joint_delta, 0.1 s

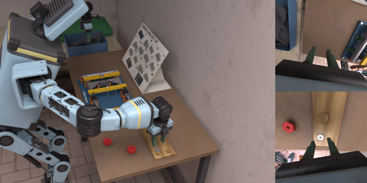R joints 117 65 -96 76 -88 84 -95, 538 -512 64, 0 0 -100, 96 27 0, 40. L joints 113 78 -69 122 98 -104 45, 395 385 181, 0 0 -100, 1 -100 0, 36. Torso joints 397. Base. Camera 133 -1350 1036, 27 76 -60, 95 -32 2

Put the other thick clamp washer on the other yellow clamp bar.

R467504497502493459499500 B500500500
